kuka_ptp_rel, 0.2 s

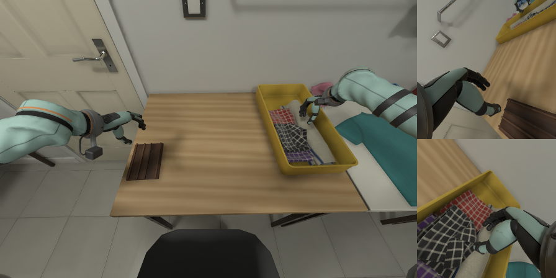R joints 55 73 -45 87 94 -77 47, 565 -387 113, -20 0 -98, 98 3 -20, 39, tips 13 13 105, 18 65 105, 3 65 106. L joints 32 82 -21 137 79 -64 52, 431 223 182, 15 -8 -99, -85 50 -17, 44, tips 13 -11 105, 18 -67 105, 3 -68 105. Torso joints 233. Base. Head 0 46. Camera 143 0 548, 59 0 -81, 0 -100 0

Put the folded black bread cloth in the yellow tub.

R: PTP_REL {A1 0.63, A2 1.68, A3 -0.78, A4 -0.17, A5 4.39, A6 -4.19, A7 1.23}
L: GRIP(44.3)
